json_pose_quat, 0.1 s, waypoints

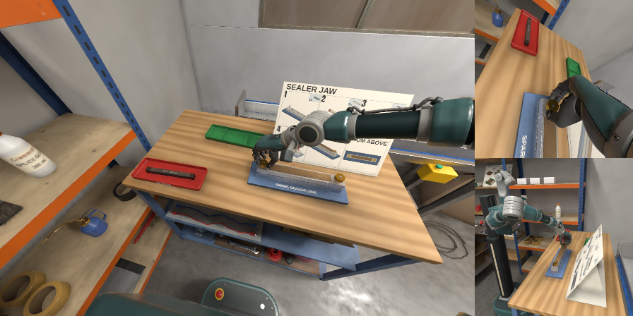R 504 -1 84, 0 1 -100, 42 91 1, 21, tips 14 29 124, 21 64 125, 4 66 125, -13 60 121, -28 62 109. Base. Camera 131 13 520, 65 14 -75, 21 -98 0
{"arm": {"position": [0.504, -0.001, 0.084], "rotation": [0.001, -0.215, -0.977, -0.005], "gripper": 0.021, "thumb": [0.014, 0.029, 0.124], "index": [0.021, 0.064, 0.125], "middle": [0.004, 0.066, 0.125], "ring": [-0.013, 0.060, 0.121], "little": [-0.028, 0.062, 0.109]}, "base": [0.000, 0.000, 0.000]}

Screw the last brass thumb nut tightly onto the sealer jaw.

{"arm": {"position": [0.504, 0.000, 0.084], "rotation": [0.001, -0.334, -0.943, -0.001], "gripper": 0.006, "thumb": [0.018, 0.050, 0.117], "index": [0.020, 0.054, 0.122], "middle": [0.005, 0.059, 0.123], "little": [-0.028, 0.063, 0.109]}, "base": [0.000, 0.000, 0.001]}
